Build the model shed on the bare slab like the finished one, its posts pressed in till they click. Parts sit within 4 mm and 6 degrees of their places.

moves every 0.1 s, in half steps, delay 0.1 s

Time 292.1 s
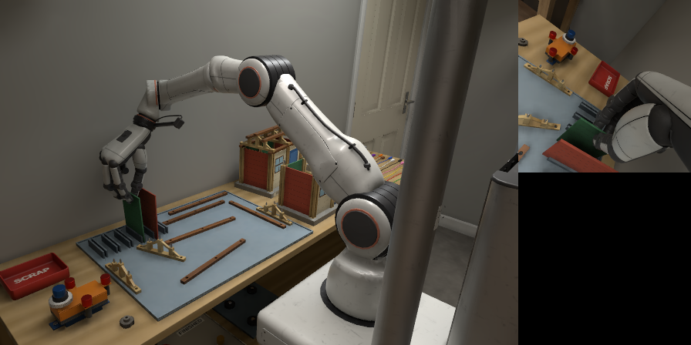C521 R413617502503600503431504428000t522556676i534576678m509576678r486558581l469558573e504528458

R504474499r500502499l500501499
R504452499
R502428500500502500500
R502404500500508500500r499502499
R504392499500518500500
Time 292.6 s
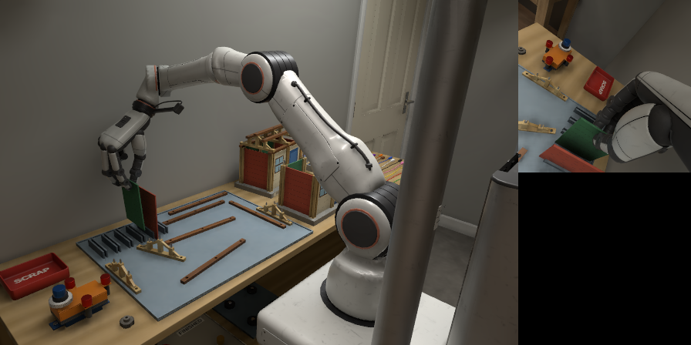C521 R413602502502600503429504430000t522557676i534576678m509576678r486560580l469559572e507524457

R504380499498528502500
R506372501498536502500
R522374513500542502500
R550384530501546504500
R577410548501550504500
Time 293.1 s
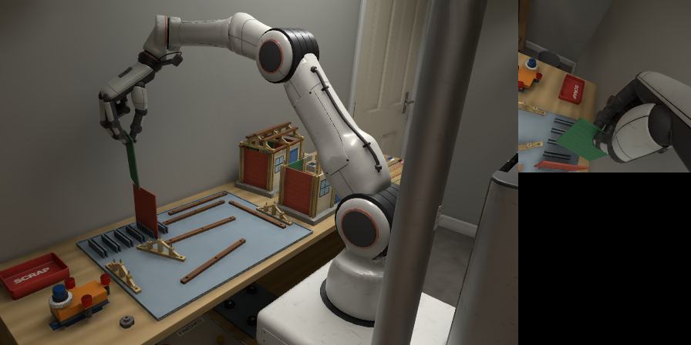C521 R420567507501600502407501463000t522557676i534576678m509576678r485561579l469559572e518511449

R597436563501552504500
R609460572499554504500
R613476575501556504500
R615486575500556502500
R617494572502554502500
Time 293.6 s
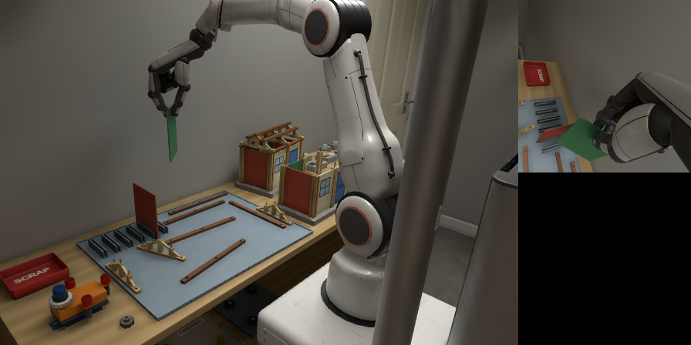C521 R450558526498600501401497515000t522557676i534576678m509576678r485561579l469559572e538499438

R615498575502554502500
R615498575502552502500
R618498576502548500500
R615498575502542500500
R613498575502536500500
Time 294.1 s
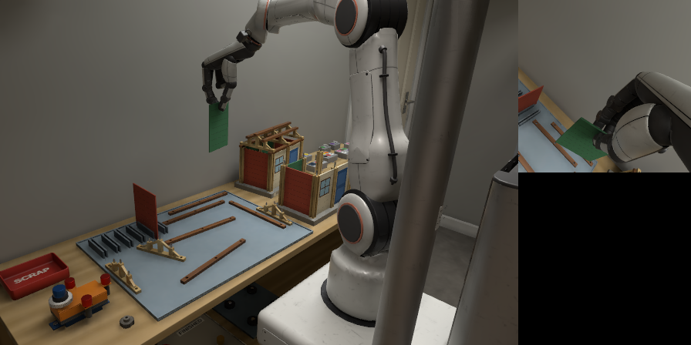C521 R478558544495600502416495554000t522557676i534576678m509576678r485561579l469559572e548496432

R613498573502530498500
R616500576502520498500
R618500578502508498500
R621498582
R618498578
